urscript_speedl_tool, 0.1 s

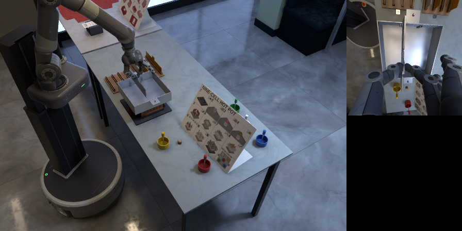R -215 1128 1393, 10 99 6, 86 -12 50, 0, tips 0 -13 175, 30 99 175, 0 8 178, -30 95 177. Base. Camera 2199, 0 73 69, 100 0 0

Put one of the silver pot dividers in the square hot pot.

speedl(in_tool([-0.003, -0.009, 0.063, 0.00, 0.00, 0.00]), a=5)
rq_move(255)
set_thumb([0.000, 0.000, 0.000])
set_index([0.000, 0.000, 0.000])
set_middle([0.000, 0.000, 0.000])
set_ring([0.000, 0.000, 0.000])
set_base([0.000, 0.000, 0.00])
